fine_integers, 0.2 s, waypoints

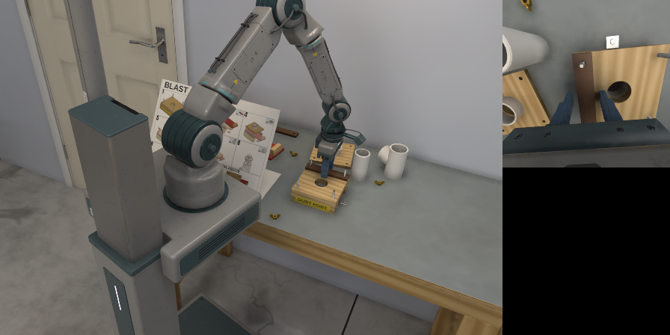R 515 -110 62, 1 0 -100, -97 -25 -1, 43. Base. Camera -551 -699 944, 61 52 -59, 66 -75 2
51530,-10993,6197,-24799,19170,-18,4302,0,0,0

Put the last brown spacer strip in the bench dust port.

51674,-10724,8487,-24800,19170,-17,4302,2,0,0
